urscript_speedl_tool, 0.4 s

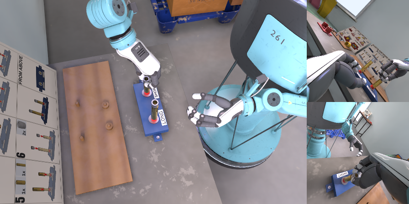R -4 621 387, -1 100 0, 77 1 -64, 9, tips 15 34 124, 24 58 125, 6 57 125. L 134 659 331, -93 0 38, 38 0 93, 31, tips 15 -24 125, 21 -70 125, 4 -70 125. Base. Camera 720, 2 89 45, 100 -3 0

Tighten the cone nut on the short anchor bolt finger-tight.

speedl(in_tool([0.003, -0.001, 0.000, 0.00, 0.01, 1.56]), a=5) # right
rq_move(255) # right
set_thumb([0.000, 0.000, 0.000]) # right
set_index([0.000, 0.000, 0.000]) # right
set_middle([0.000, 0.000, 0.000]) # right
speedl(in_tool([0.000, 0.000, 0.000, 0.00, 0.00, 0.00]), a=5) # left
rq_move(174) # left
set_thumb([0.000, 0.000, 0.000]) # left
set_index([0.000, 0.000, 0.000]) # left
set_middle([0.000, 0.000, 0.000]) # left
set_base([0.000, 0.000, 0.000])
